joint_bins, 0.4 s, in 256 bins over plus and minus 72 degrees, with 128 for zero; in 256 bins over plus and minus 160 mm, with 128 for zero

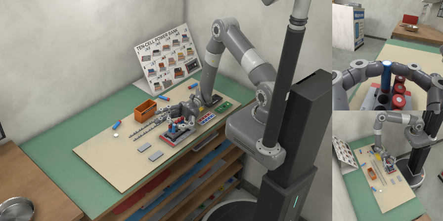R joints 14 67 8 111 32 99 -121, 408 225 113, -28 96 -2, 96 28 9, 10, tips 0 -19 158, 30 96 176, 0 14 160, -30 94 177. Torso joints 858. Base. Camera -597 1073 1278, 61 -48 -63, -63 -78 0

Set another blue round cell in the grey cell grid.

127 131 127 124 127 132 135 0 128 128 128 128 128 128 128 128 128 128 128 128 128 128 128 128
